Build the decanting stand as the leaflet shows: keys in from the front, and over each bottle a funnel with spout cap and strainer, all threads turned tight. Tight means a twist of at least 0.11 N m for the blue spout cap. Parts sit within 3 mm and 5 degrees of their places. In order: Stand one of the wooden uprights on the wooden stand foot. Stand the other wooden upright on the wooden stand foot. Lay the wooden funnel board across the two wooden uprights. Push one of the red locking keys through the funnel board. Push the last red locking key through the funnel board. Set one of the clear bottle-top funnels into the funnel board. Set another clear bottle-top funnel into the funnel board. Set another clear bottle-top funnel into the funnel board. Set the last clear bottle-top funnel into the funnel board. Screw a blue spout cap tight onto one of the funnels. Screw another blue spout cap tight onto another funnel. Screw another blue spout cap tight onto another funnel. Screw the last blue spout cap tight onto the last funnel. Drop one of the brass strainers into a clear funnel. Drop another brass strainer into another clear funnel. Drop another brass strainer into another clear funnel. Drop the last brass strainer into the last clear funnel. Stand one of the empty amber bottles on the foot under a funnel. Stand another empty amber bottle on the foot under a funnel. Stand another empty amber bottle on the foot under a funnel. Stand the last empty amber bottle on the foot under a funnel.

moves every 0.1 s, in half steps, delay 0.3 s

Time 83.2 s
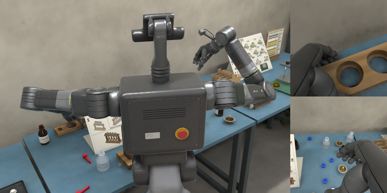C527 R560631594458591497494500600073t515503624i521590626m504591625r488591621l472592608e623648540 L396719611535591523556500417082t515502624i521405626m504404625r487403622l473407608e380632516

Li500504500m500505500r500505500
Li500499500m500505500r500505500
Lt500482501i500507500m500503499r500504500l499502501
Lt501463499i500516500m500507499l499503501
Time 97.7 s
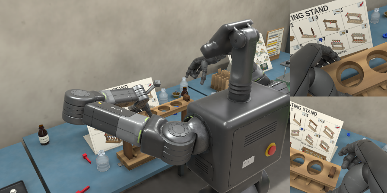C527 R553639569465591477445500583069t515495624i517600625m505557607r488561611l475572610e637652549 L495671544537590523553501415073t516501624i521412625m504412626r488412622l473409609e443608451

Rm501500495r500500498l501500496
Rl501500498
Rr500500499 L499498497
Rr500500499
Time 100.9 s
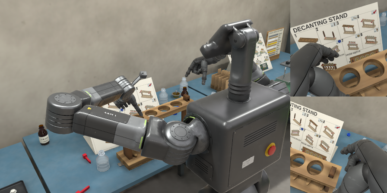C527 R553639569465591477445500583072t515488623i515605624m507544575r490540566l479539560e637652549 L479654528536590524553501415096t515509624i521397625m504397626r487396622l473400605e437600427

L439456436
L451464447
L463474462
L480484480
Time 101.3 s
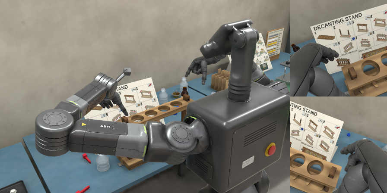C527 R553639569465591477445500583072t515488623i515605624m507544575r490540566l479539560e637652549 L465644514536590523555500416096t515509624i521397625m504397626r487396622l473400605e437603406

hold
L500498500498498499500
hold
hold
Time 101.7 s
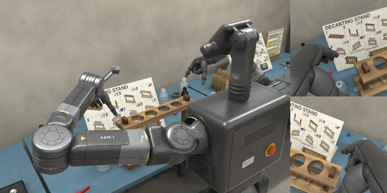C527 R552639568465591477445500583072t515488623i515605624m507544575r490540566l479539560e637652549 L457639505535591524555501416096t515509624i521397625m504397626r487396622l473400605e438607396

hold
B500503502
B498512511
B495525523
B492538535
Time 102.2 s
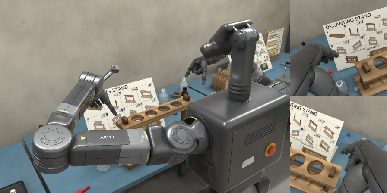C527 R552639569465591477445500583072t515488623i515605624m507544575r490540566l479539560e637652549 L457639505536591523555500417096t515509624i521397625m504397626r487396622l473400605e438607396

B490549545
B489555550
B488556551
B489552547
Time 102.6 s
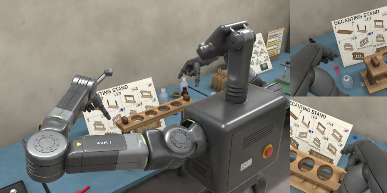C527 R540639563466590474440500580072t515488623i515605624m507544575r490540566l479539560e624652547 L448639494534591525560499420096t515509624i521397625m504397626r487396622l473400605e435607382

B491545541
B493534532
B496520519
hold
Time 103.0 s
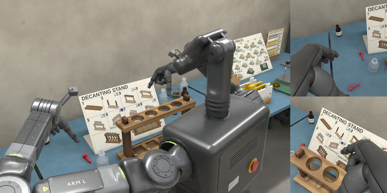C527 R506639539471591470429500570072t515488623i515605624m507544575r490540566l479539560e593652538 L424639457531590530571500430096t515509624i521397625m504397626r487396622l473400605e429607348

hold
hold
hold
hold
